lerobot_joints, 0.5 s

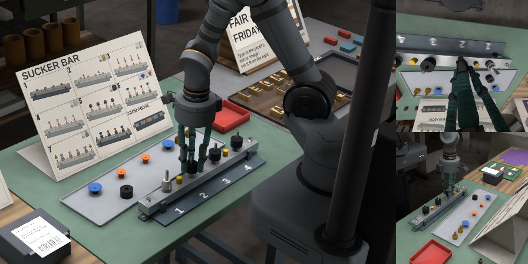R joints 33 -55 25 134 -5 23 149, 440 21 82, 0 0 -100, -74 67 0, 31. Torso joints 822. Camera -468 1065 1046, 55 -64 -53, -74 -67 5
{"j1.pos": 32.6, "j2.pos": -55.5, "j3.pos": 25.3, "j4.pos": 134.4, "j5.pos": -5.5, "j6.pos": 23.2, "j7.pos": 148.8, "grip.pos": 25, "t1.pos": 822.1}

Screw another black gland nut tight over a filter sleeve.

{"j1.pos": 30.8, "j2.pos": -53.4, "j3.pos": 25.0, "j4.pos": 135.0, "j5.pos": -6.5, "j6.pos": 23.4, "j7.pos": 165.5, "grip.pos": 33, "t1.pos": 822.1}
